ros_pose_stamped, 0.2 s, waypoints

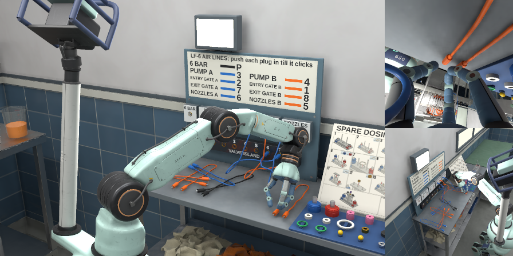R 482 -191 897, -56 -14 -82, 17 -98 6, 16, tips 0 -32 146, 6 2 146, -8 5 147. Base. Camera -728 -995 1677, 67 67 -32, 70 -71 -3
pose: {position: {x: 0.4821, y: -0.1905, z: 0.8973}, orientation: {x: 0.950, y: 0.072, z: -0.298, w: 0.054}}
gripper: {position: 0.0157}
thumb: {thumb_x: 0.0000, thumb_y: -0.0320, thumb_z: 0.1463}
index: {index_x: 0.0057, index_y: 0.0021, index_z: 0.1460}
middle: {middle_x: -0.0083, middle_y: 0.0046, middle_z: 0.1472}
base: {forward: 0.0000, left: 0.0000, turn_left: 0.000}

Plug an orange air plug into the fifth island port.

pose: {position: {x: 0.4874, y: -0.1876, z: 0.8933}, orientation: {x: 0.950, y: 0.072, z: -0.298, w: 0.054}}
gripper: {position: 0.0134}
thumb: {thumb_x: 0.0000, thumb_y: -0.0316, thumb_z: 0.1463}
index: {index_x: 0.0043, index_y: 0.0022, index_z: 0.1454}
middle: {middle_x: -0.0073, middle_y: 0.0040, middle_z: 0.1471}
base: {forward: -0.0002, left: 0.0000, turn_left: 0.000}
